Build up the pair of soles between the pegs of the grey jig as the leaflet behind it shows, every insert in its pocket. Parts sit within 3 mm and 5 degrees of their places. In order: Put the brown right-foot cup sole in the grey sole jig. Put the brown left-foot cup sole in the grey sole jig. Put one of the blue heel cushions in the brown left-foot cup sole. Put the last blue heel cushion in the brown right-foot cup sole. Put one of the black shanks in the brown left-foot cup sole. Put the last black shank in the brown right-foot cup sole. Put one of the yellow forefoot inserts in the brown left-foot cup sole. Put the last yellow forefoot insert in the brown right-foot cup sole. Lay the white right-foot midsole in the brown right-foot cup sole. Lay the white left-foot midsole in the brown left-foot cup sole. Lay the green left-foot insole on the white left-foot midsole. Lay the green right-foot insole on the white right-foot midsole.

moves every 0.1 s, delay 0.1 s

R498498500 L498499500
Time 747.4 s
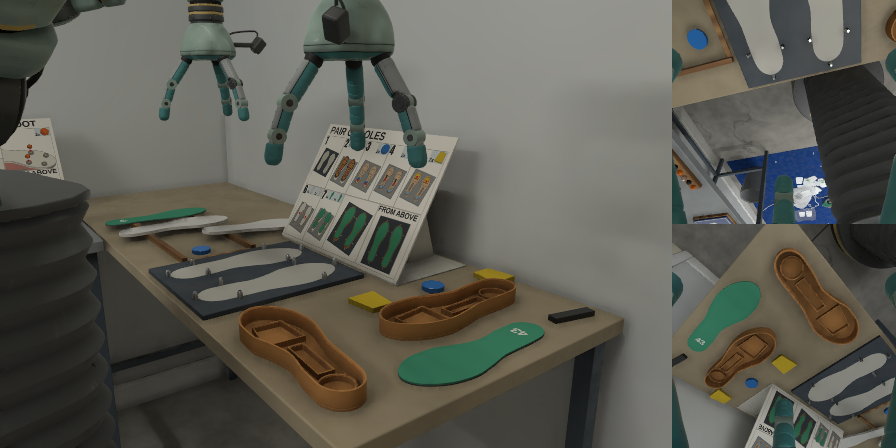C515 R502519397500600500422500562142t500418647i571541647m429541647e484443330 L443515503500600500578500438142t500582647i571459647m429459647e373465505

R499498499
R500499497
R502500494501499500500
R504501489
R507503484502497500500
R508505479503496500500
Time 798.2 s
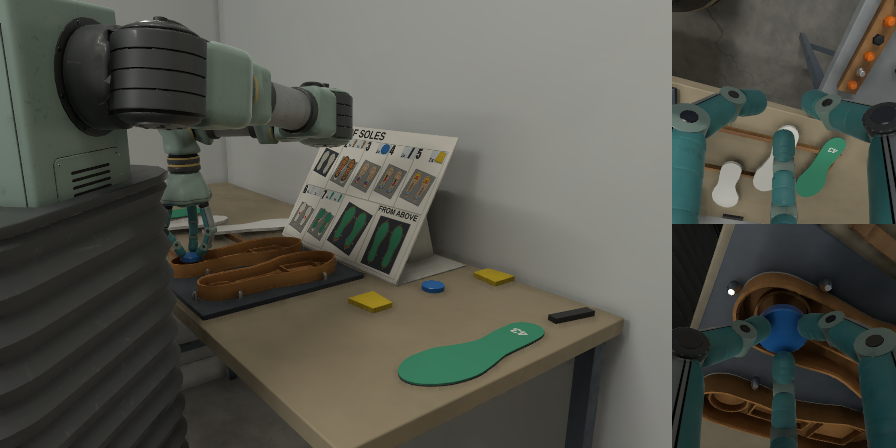C515 R428580506501600499582499558025t500480646i519510647m482510647e493516484 L343533527500600500401500513029t500523646i520489647m481489647e284494494

R501503499501500501500
R501508499
R501511499502500501500
R501511499
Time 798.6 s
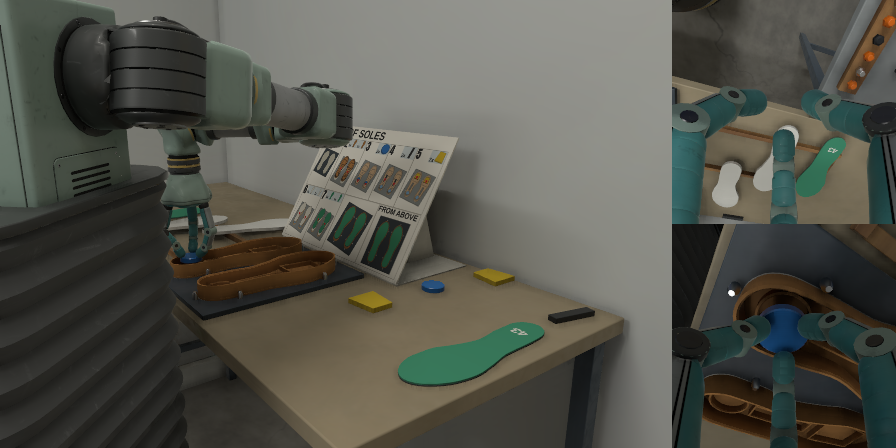C515 R428581506501600500582500558025t500480646i519510647m482510647e494518483 L343533527500600500401500513029t500523646i520489647m481489647e284494494

hold
hold
hold
hold
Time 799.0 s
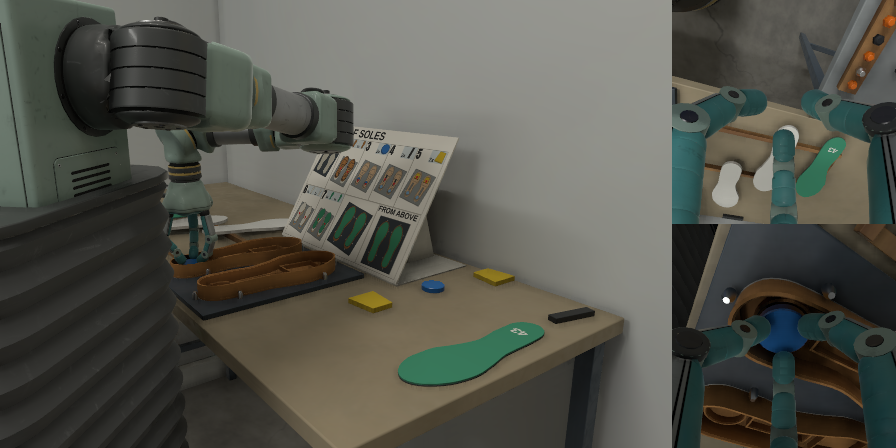C515 R428584506500600501582499558025t500480646i518510647m482510647e494519483 L343533527500600500401500513029t500523646i520489647m481489647e284494494

Rm508496496
Rt500503499i495498498m505497498
Rt500499500i499501499m500500499
Rt500496501i502502500m497502500
Rt500495500i503503500m496503500
Rm497502500
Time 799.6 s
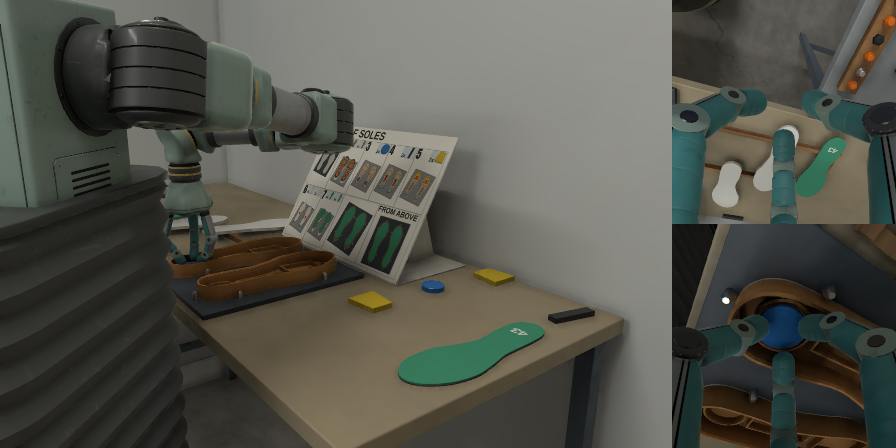C515 R428584506500600501582499558029t500477647i520511647m481511646e494519483 L343533527500600500401500513029t500523646i520489647m481489647e284494494

Ri502501500
Rm498501500
Rm498501501
R501495498m497501501
R501490498
R501480498m497501501
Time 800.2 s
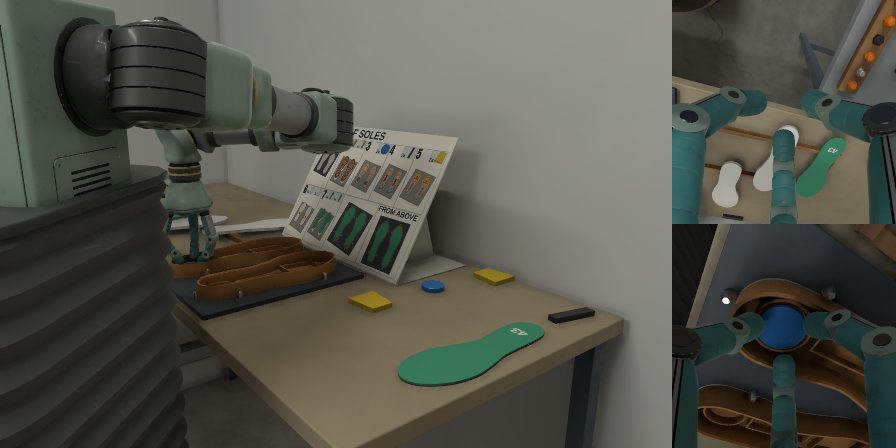C515 R428583506500600501582499558033t500475646i521512647m480512646e494519483 L343533527500600500401500513029t500523646i520489647m481489647e284494494

R501473499
R500476499m501500500
hold
hold
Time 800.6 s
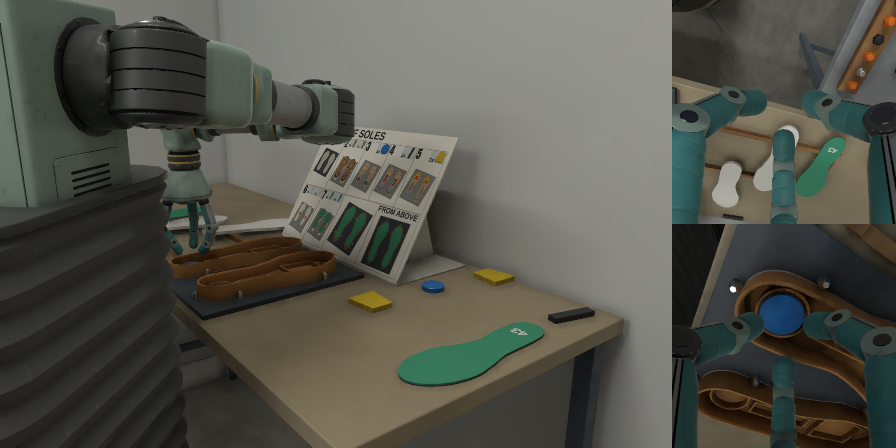C515 R428577506500600501582499558034t500475646i521512647m478513647e494514484 L343533527500600500401500513029t500523646i520489647m481489647e284494494

hold
hold
R501481499500502500500t500496500i504502500m496502500e500494501
R502462498500506500500t500494500i505503500m495503500
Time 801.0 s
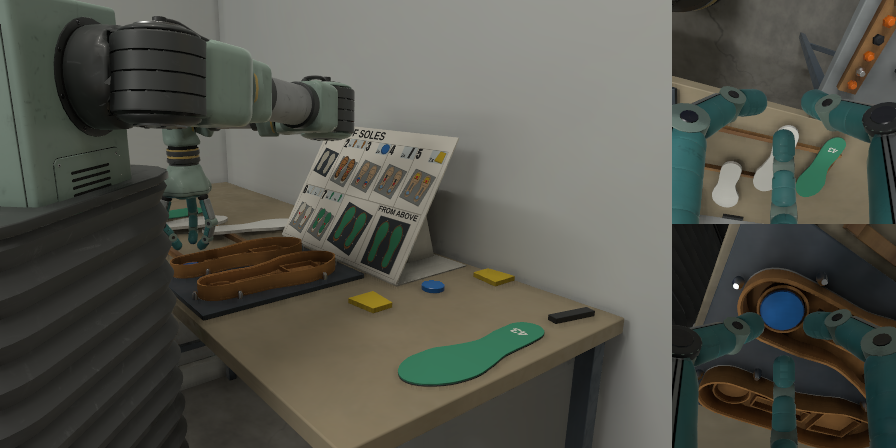C515 R428575506501600501582499557035t500474646i522513647m478513647e494514484 L343533527500600500401500513029t500523646i520489647m481489647e284494494

R507442496500515500500i505503500
R516434493500525500500
R532440487501537501500
R548453482501546501500
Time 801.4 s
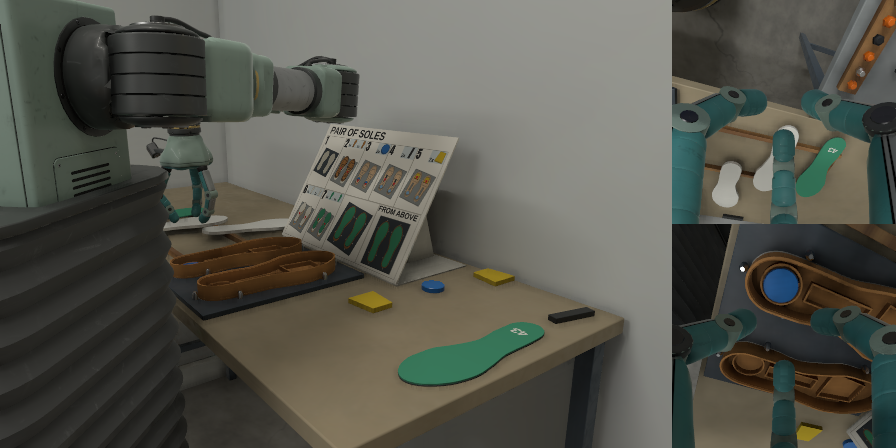C515 R431557505500600501592499539045t500469646i527515647m474515647e498504483 L343533527500600500401500513029t500523646i520489647m481489647e284494494

R562470478501553501500
R569483475500555502500e556507454
R572492474500556502500e556514448
R573497473500556502500
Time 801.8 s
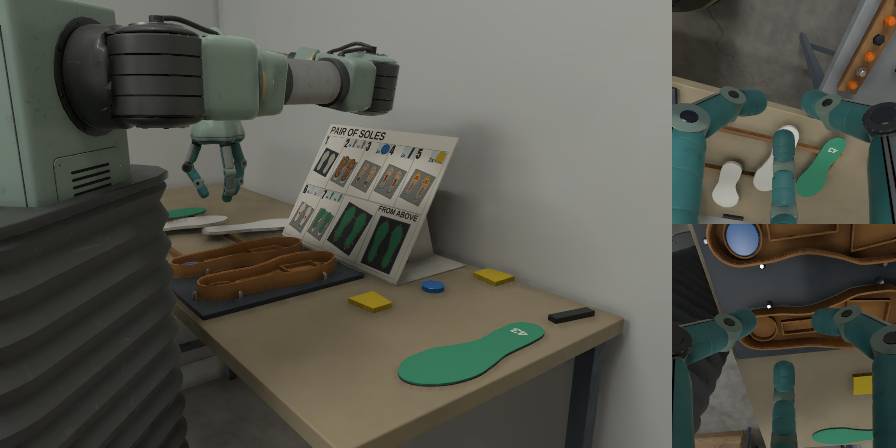C515 R451550498499600502598501483046t500469646i527515647m474515647e515504469 L343533527500600500401500513029t500523646i520489647m481489647e284494494

R574499474499556501500
R574499475499556501500
R575498479500556501500
R575499481500555501500
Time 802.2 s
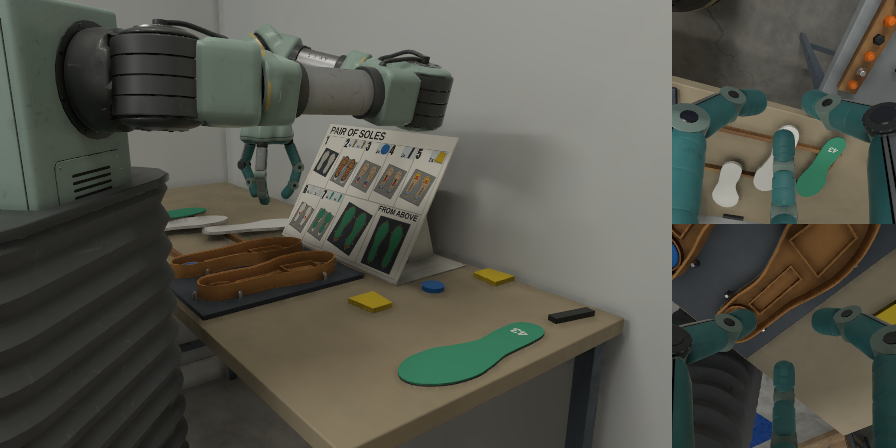C515 R474550491498600502571503430046t500469646i527515647m474515647e530507449 L343533527500600500401500513029t500523646i520489647m481489647e284494494

R576499485500555502500
R576499489499555502500
R577499493499556502500
R577499496499556502500
